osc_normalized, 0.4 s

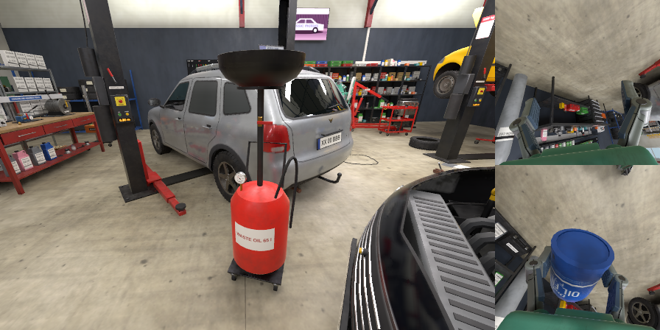R 530 -160 1028, 21 0 -98, 0 100 0, 73. L 553 221 1039, 55 10 -83, -17 99 0, 116. Base. Camera -766 6233 1409, 49 -79 -36, -85 -52 -1

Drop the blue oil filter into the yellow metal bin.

[-0.001, -0.003, 0.000, 0.000, 0.000, 0.000, -0.10, 0.000, -0.001, 0.000, 0.000, 0.000, 0.000, -1.00, 0.510, 0.399, 0.169]
